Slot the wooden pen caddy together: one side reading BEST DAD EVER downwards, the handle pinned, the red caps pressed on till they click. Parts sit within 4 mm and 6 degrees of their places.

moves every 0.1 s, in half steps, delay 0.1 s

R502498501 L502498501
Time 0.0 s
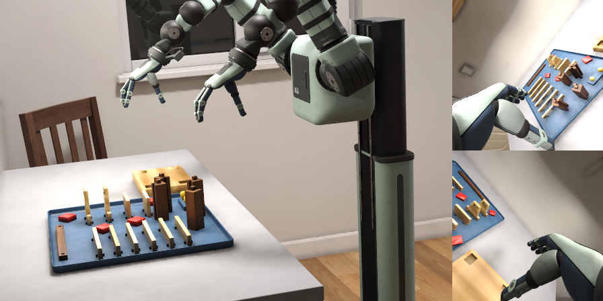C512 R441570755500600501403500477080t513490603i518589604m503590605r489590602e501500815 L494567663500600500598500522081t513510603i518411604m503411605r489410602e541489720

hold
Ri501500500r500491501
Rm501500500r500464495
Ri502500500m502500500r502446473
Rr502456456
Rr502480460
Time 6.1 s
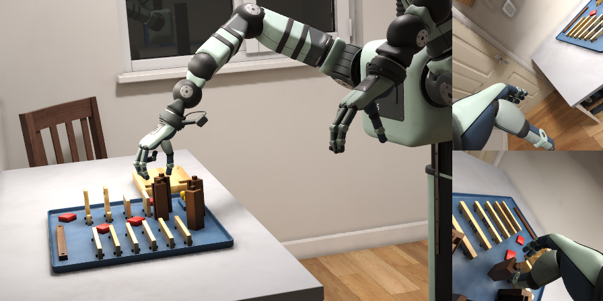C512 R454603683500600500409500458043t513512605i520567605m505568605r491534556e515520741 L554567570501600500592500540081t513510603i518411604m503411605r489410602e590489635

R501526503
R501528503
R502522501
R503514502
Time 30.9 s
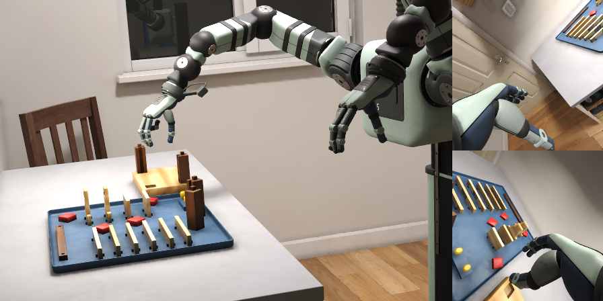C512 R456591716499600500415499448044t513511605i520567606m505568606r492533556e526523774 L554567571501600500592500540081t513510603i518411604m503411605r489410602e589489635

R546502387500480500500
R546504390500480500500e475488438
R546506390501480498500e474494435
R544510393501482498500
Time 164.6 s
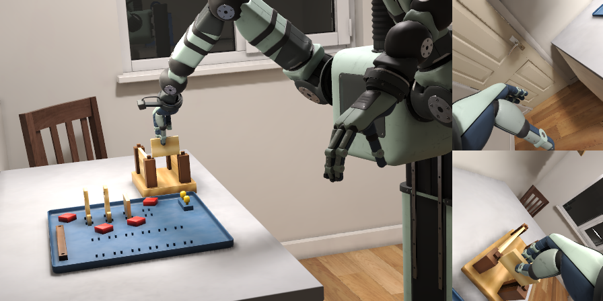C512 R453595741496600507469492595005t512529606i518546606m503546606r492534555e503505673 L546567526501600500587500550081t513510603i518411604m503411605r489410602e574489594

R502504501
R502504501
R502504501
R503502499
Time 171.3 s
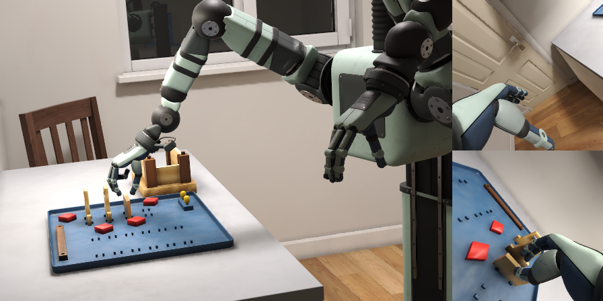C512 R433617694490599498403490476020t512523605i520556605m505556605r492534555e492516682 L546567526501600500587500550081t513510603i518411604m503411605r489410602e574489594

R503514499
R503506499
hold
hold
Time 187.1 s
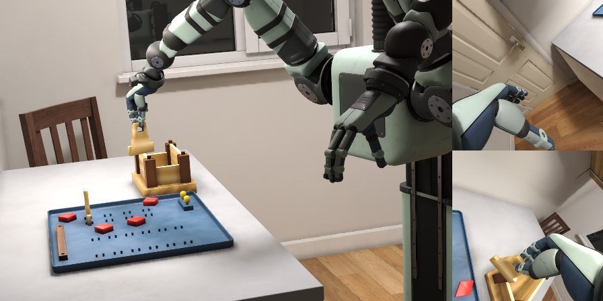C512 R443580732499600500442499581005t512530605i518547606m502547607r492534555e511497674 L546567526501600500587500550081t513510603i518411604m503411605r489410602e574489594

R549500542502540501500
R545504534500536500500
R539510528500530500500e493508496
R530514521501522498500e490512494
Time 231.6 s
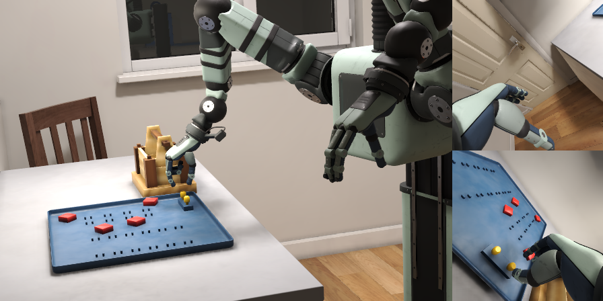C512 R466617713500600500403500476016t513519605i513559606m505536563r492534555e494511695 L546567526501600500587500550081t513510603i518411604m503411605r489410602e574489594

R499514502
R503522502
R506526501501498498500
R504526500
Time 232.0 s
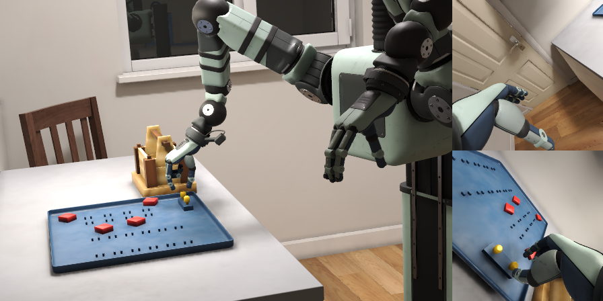C512 R466621713500600500403500476016t513519605i513559606m505536563r492534555e492515696 L546567526501600500587500550081t513510603i518411604m503411605r489410602e574489594

R503520499
R503514499
R503508499
hold
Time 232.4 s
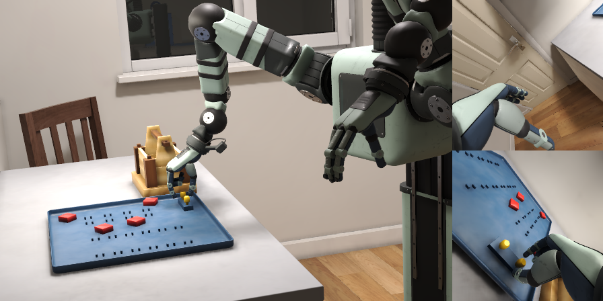C512 R466626713500600501403501476016t513519605i513559606m505536563r492534555e490518698 L546567526501600500587500550081t513510603i518411604m503411605r489410602e574489594

hold
hold
R503500499t500504500i500495500
Rt499505500i500494500
R502500501t499505500i500494500
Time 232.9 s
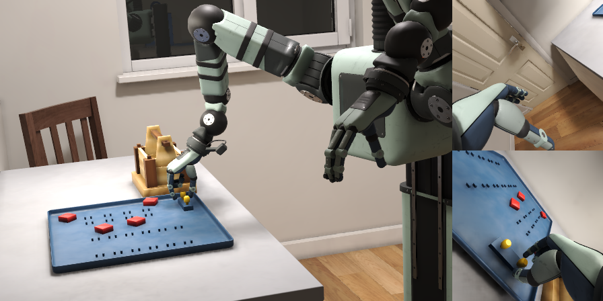C512 R466626713500600501403500476012t513522605i513556606m505536563r492534555e490518698 L546567526501600500587500550081t513510603i518411604m503411605r489410602e574489594

Rt500505500i501493500
Rt500504500i501494500
Rt500504500i501493500
Rt500501499i500496499
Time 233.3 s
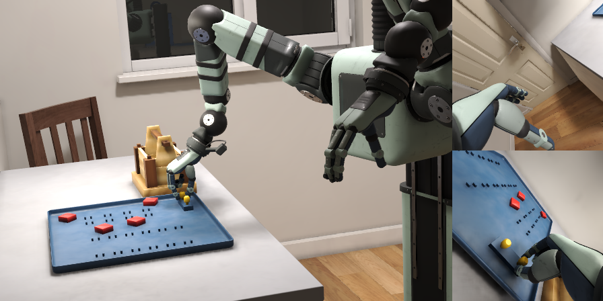C512 R466626713500600501403500476005t513526605i513550606m505536563r492534555e490518698 L546567526501600500587500550081t513510603i518411604m503411605r489410602e574489594

Rt501505498i501494497m500500499r500500499
Rt501510497i501490496m500500497r500500498
Rt502513496i502489496r500500497
Rt501512497m500500497
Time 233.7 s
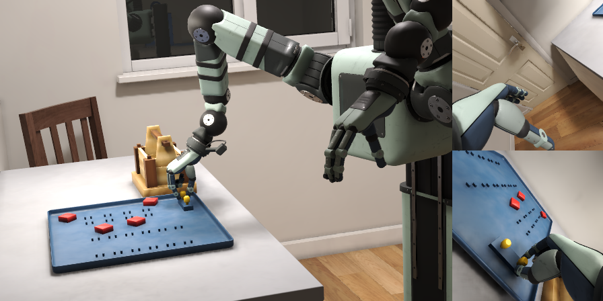C512 R466626713500600501403500476003t513526604i513548605m505536560r492534554e490518698 L546567526501600500587500550081t513510603i518411604m503411605r489410602e574489594

Rm500500497r500500498
R503496499r500500498
R503492499m500500497r500500498
R503486499
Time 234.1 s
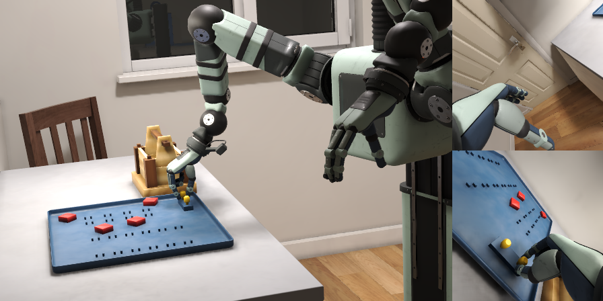C512 R466625713500600501403500476003t513527604i514549605m505537557r492534551e490518698 L546567526501600500587500550081t513510603i518411604m503411605r489410602e574489594

R503478499m500500497r500500498
R502462501
R501444503
R497424505m500501498r500501498
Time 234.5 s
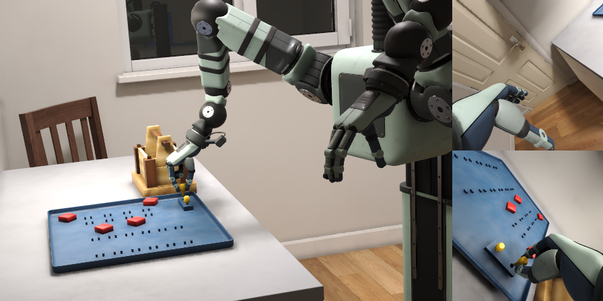C512 R466618714500600501403500476003t513527604i514549605m505537555r492534549e494511695 L546567526501600500587500550081t513510603i518411604m503411605r489410602e574489594

R492406514
R482400526
R472400539500498500500e541460490
R463410552r500501499
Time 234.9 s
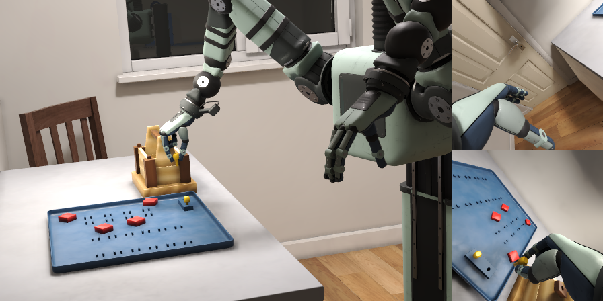C512 R461596719500600500403500475003t513527604i514549605m505538553r492535548e505499691 L546567526501600500587500550081t513510603i518411604m503411605r489410602e574489594

R456422564
R454430575
R455442585
R455454592
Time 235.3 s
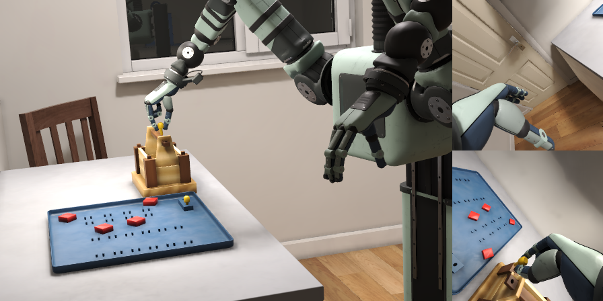C512 R451581736501600500403501475003t513527604i514549605m505538553r492536547e508497702 L546567526501600500587500550081t513510603i518411604m503411605r489410602e574489594

R459462597501498498500
R463472602
R468482605
R478492609
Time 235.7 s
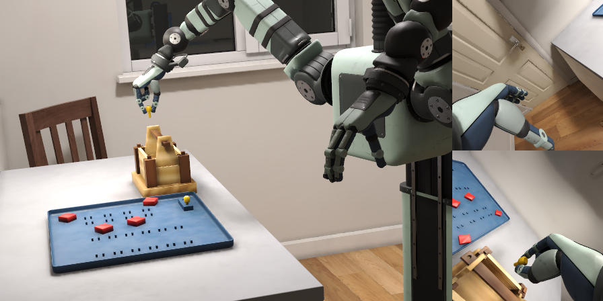C512 R443575758502600500403502475003t513527604i514549605m505538553r492536547e508504724 L546567526501600500587500550081t513510603i518411604m503411605r489410602e574489594

R488502608
R496514598502500501500
R503526584
R509534562
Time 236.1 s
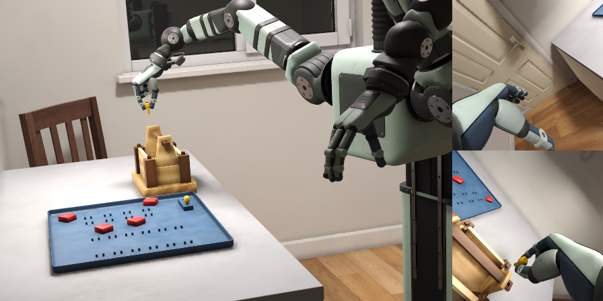C512 R441579780502600499403502475003t513527604i514549605m505538553r492536547e512521745 L546567526501600500587500550081t513510603i518411604m503411605r489410602e574489594

R511538540502498501500t502511496i501490496
R508532521
R505522508502500501500
R504512500
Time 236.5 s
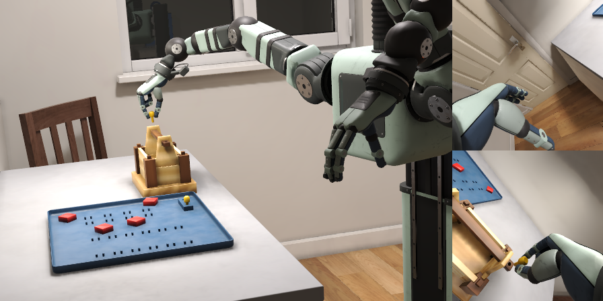C512 R442587786502600500403502474003t513527604i513549605m505538553r492536547e513529750 L546567526501600500587500550081t513510603i518411604m503411605r489410602e574489594

hold
hold
R503498499
hold
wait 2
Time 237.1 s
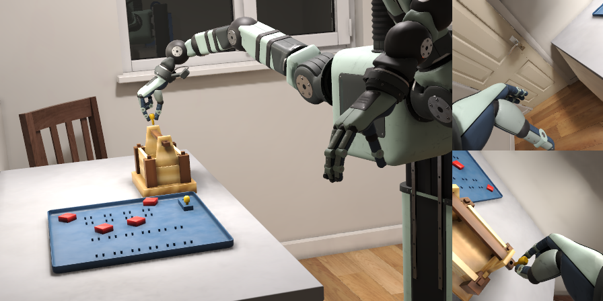C512 R442588786502600500403502474003t513527604i513549605m505538553r492536547e513529750 L546567526501600500587500550081t513510603i518411604m503411605r489410602e574489594

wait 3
R506504494498500511500
R508508491496500521500e494486487
R507504493497502517500e490498494
R503504495e491508499
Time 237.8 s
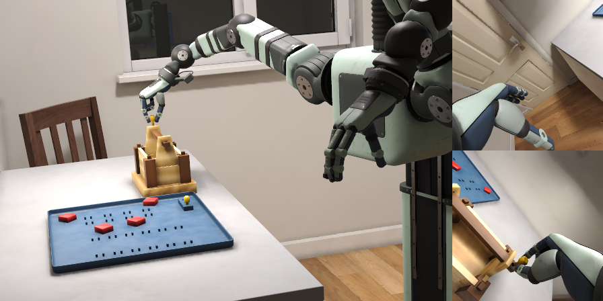C512 R443589785491600499404491475003t513527604i513549605m505538553r492536547e512527748 L546567526501600500587500550081t513510603i518411604m503411605r489410602e574489594

R501506498499500502500e494512501
R500506500e496512502
R503506499
hold
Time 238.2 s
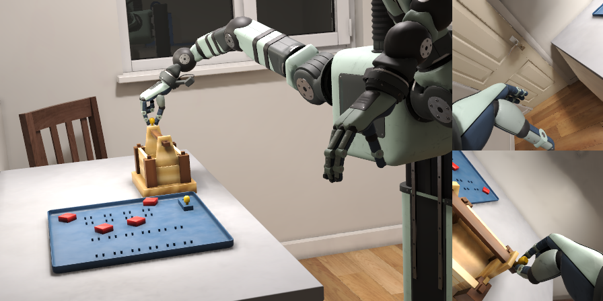C512 R442591785491600498404491475003t513527604i513549605m505538553r492536547e511529748 L546567526501600500587500550081t513510603i518411604m503411605r489410602e574489594

R504502498
hold
R503500499
hold
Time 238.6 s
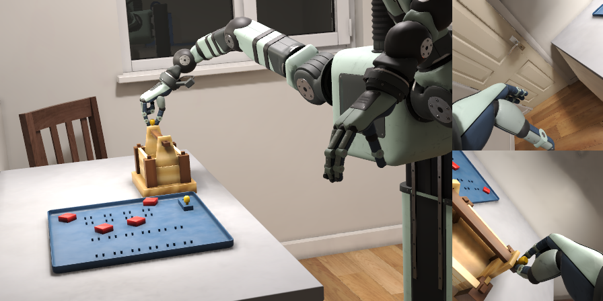C512 R442591785491600498404491475003t513527604i513549605m505538553r492536547e511529748 L546567526501600500587500550081t513510603i518411604m503411605r489410602e574489594

hold
hold
R503504499
R503512499
R503514499
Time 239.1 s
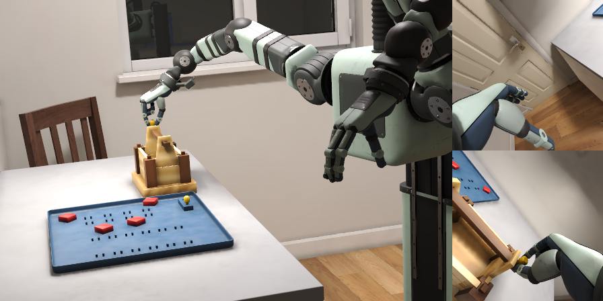C512 R442593785491600498404491475003t513527604i513549605m505538553r492536547e511530748 L546567526501600500587500550081t513510603i518411604m503411605r489410602e574489594

R503510499
hold
Rt501511497
hold
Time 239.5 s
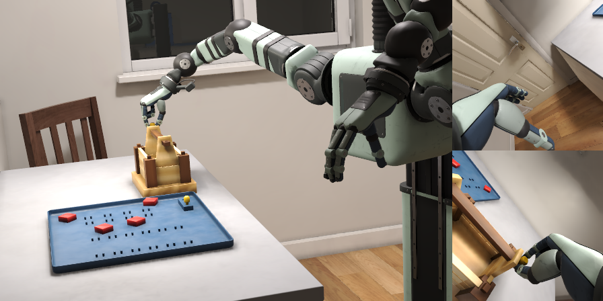C512 R442594785490600499404490475003t513527604i513549605m505538553r492536547e510530748 L546567526501600500587500550081t513510603i518411604m503411605r489410602e574489594

hold
Rt500505499i501495499
Rt500501500i500501500
Rt500499500
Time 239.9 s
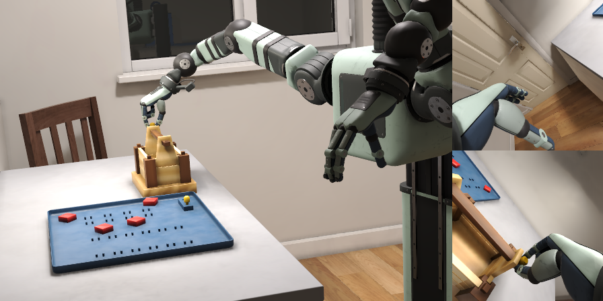C512 R442594785491600499404490475004t513526604i513549605m505538553r492536547e510530748 L546567526501600500587500550081t513510603i518411604m503411605r489410602e574489594

hold
Rt501499500i500501500
Rt501499500
Rt500495500i499506500
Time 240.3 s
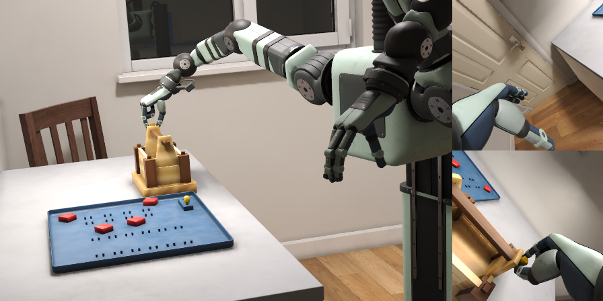C512 R442594785491600499404491475007t513525604i513551605m505538553r492536547e510530748 L546567526501600500587500550081t513510603i518411604m503411605r489410602e574489594

Rt500493500i499509500m500499504r500499504
Rt499493500i499510500m500499503r500498505
Rt500498500i500504500m500499506r500498506
Rt500501500r500499505
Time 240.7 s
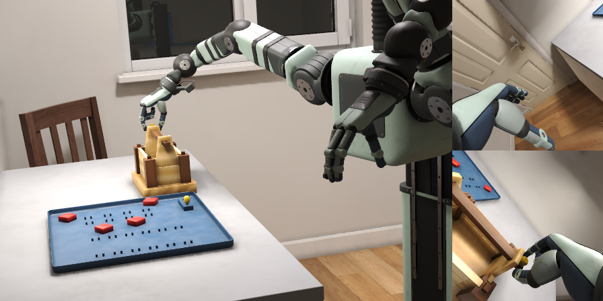C512 R442595785491600498404491475018t513518604i512560605m505536557r492534552e510530748 L546567526501600500587500550081t513510603i518411604m503411605r489410602e574489594

Ri500498500m500500505
Rm500501503r500500502
Rm500500502
Rm500500501
Rm500500501
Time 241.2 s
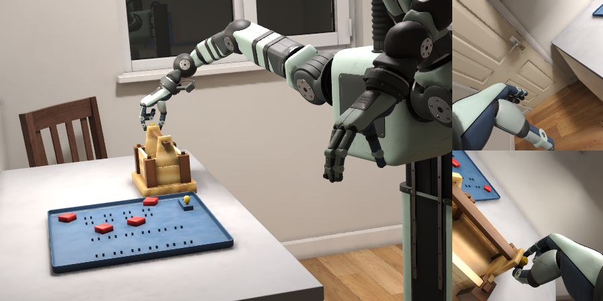C512 R442595785491600498404491475015t513520604i512559605m505536562r492533555e510530748 L546567526501600500587500550081t513510603i518411604m503411605r489410602e574489594

hold
R504492498
R504482498
R508464495
R513446489
R525444482
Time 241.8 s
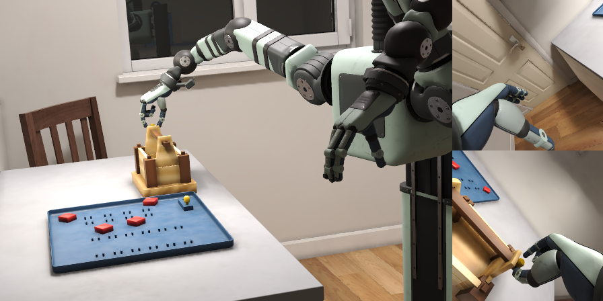C512 R443589784491600498404491475015t513520604i512559605m505536562r492533555e511525747 L546567526501600500587500550081t513510603i518411604m503411605r489410602e574489594

R535456474
R532476475
R522496483
R512504491
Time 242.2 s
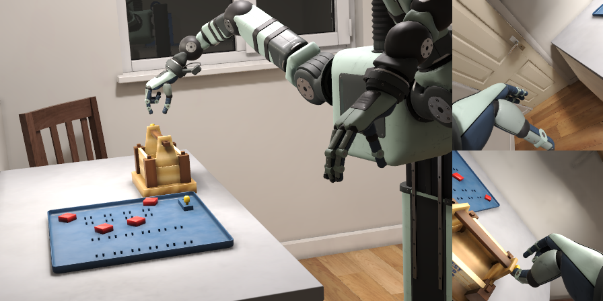C512 R449582780491600499404491475015t513520604i512559605m505536562r492533555e511517740 L546567526501600500587500550081t513510603i518411604m503411605r489410602e574489594

hold
hold
hold
R504498498
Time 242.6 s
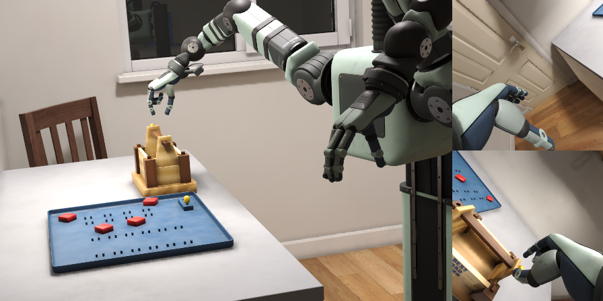C512 R450583779491600498404491475015t513520604i512559605m505536562r492533555e511516740 L546567526501600500587500550081t513510603i518411604m503411605r489410602e574489594

hold
B502504497
B509514488
B518526478
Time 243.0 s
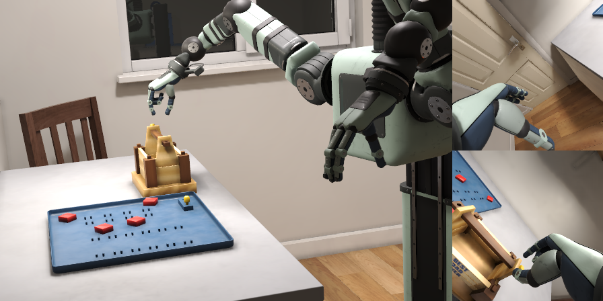C512 R451583779491600498404491475015t513520604i512559605m505536562r492533555e512516738 L545566526501600499587500549081t513510603i518411604m503411605r489410602e573489591

B524534471
R501492487 B523534472
B518526478
B509513488
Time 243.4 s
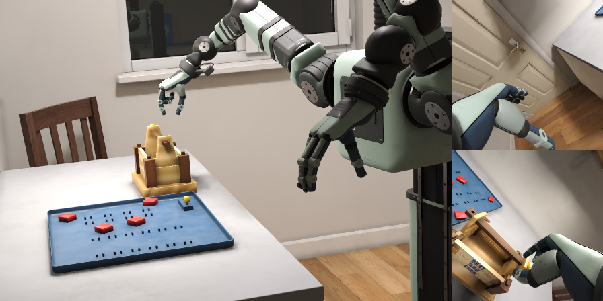C512 R459581772491600500402491483015t513520604i512559605m505536562r492533555e517516728 L532568511501600500591499542081t513510603i518411604m503411605r489410602e566489577

hold
hold
hold
hold
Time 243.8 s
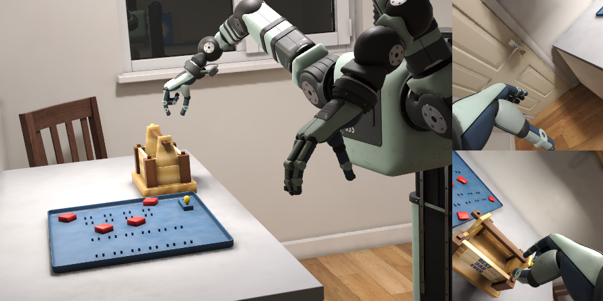C512 R461583774491600499402491485015t513520604i512559605m505536562r492533555e518516728 L531566513500600499591500540081t513510603i518411604m503411605r489410602e566489577

hold
hold
hold
hold
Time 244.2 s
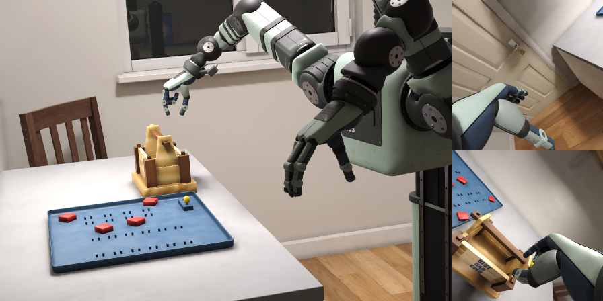C512 R461582772491600500402491484015t513520604i512559605m505536562r492533555e517516728 L531567511501600500591499541081t513510603i518411604m503411605r489410602e565489576

hold
R496496488t500499500i500501500
R488496474501498498500
R479498457
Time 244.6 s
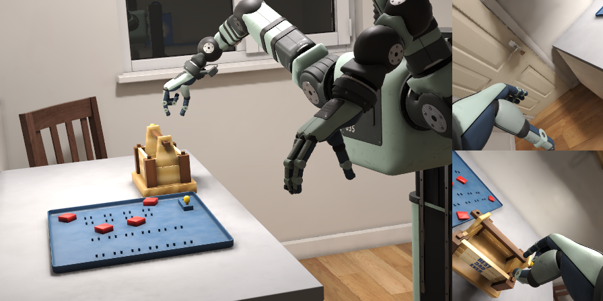C512 R460583772491600499402491484016t513519604i512559605m505537562r492533555e516515726 L531566512501600499591500540081t513510603i518411604m503411605r489410602e565489576

R477502439499496497500
R479506416500496496500
R486512400500496496500
R494514391500496496500
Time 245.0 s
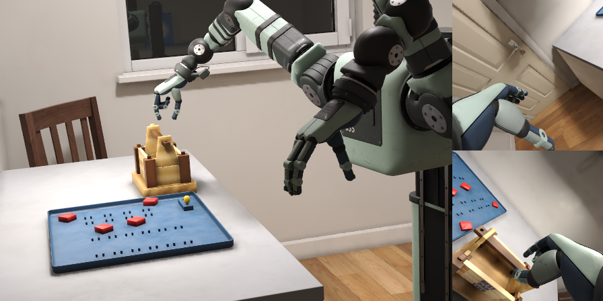C512 R455584757494600500402494482017t513519604i513560605m505537562r492533555e508510711 L531567512501600499591500540081t513510603i518411604m503411605r489410602e565489577

R505518388499496497500
R516524390499496497500
R525530394499496497500
R532536398499496497500
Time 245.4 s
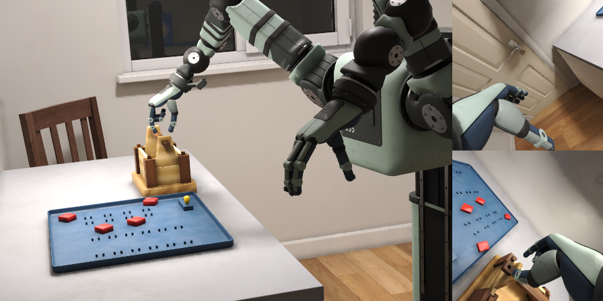C512 R456589732496600500402496479017t513519604i513560605m505537562r492533555e503505692 L531567512501600500591500540081t513510603i518411604m503411605r489410602e565489577

R537544401500496496500
R541552410
R541560422499498497500e481522451
R537566440e474532470
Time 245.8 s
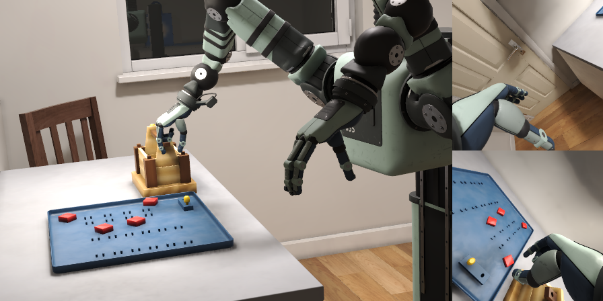C512 R464600711499600500403499476017t513519604i513560605m505537562r492533555e500507677 L531567512501600500591500540081t513510603i518411604m503411605r489410602e565489577

R528566458
R517560475
R512552488
R505536496
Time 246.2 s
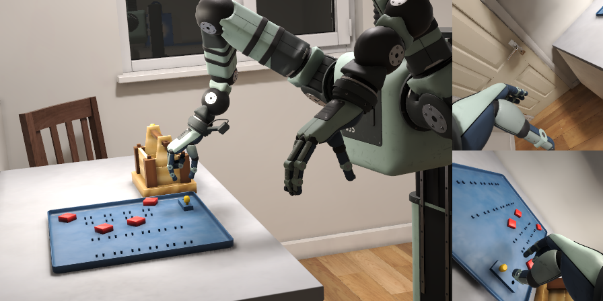C512 R469614702500600500403500476017t513519604i513560605m505537562r492533555e494514678 L531567512501600500591500540081t513510603i518411604m503411605r489410602e565489577

R503520499
R503508499
hold
hold
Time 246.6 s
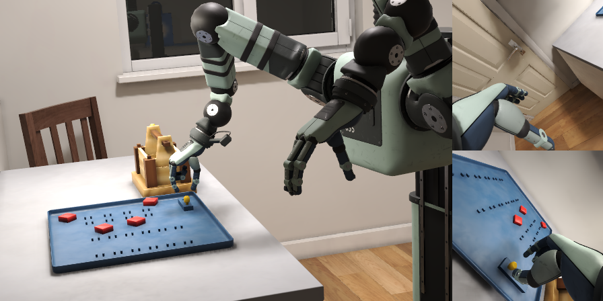C512 R469618702500600500403500476017t513519604i513560605m505537562r492533555e493517679 L531567512501600500591500540081t513510603i518411604m503411605r489410602e566489577

R502508501501498498500
R501518503
R502524501
R503526499
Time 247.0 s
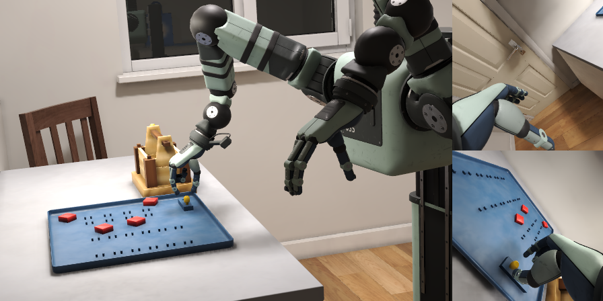C512 R469621702500600501403501475017t513519604i513560605m505537562r492533555e491519680 L531567512501600500591500540081t513510603i518411604m503411605r489410602e565489577

R503520499
R504512500
R502504501
hold
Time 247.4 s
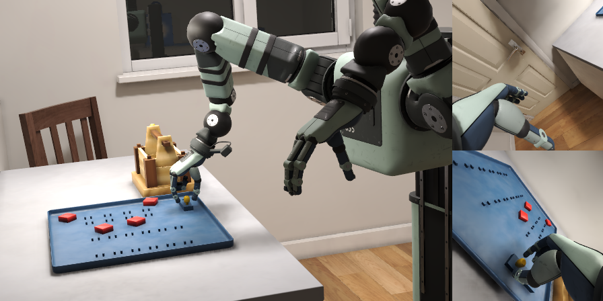C512 R469625702500600501403501475017t513519604i513560605m505537562r492533555e490522681 L531567512501600500591500540081t513510603i518411604m503411605r489410602e565489577

hold
R503498499
Rt500501500i500498500
R503500499t500505500i500495500
Ri500495500
Rt500504500i500494500
